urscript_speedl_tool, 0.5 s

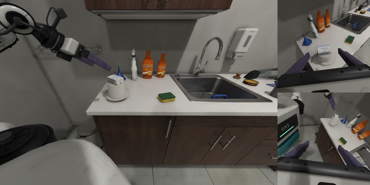R 243 91 97, -57 65 51, 51 -21 84, 128. L -198 122 465, 44 62 65, 82 0 -57, 126. Camera 359, 0 52 86, 100 0 0

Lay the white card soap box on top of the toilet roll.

speedl(in_tool([0.000, 0.000, 0.000, 0.00, 0.00, 0.00]), a=5) # right
rq_move(0) # right
speedl(in_tool([0.002, 0.000, -0.016, 0.00, 0.00, 0.00]), a=5) # left
rq_move(5) # left
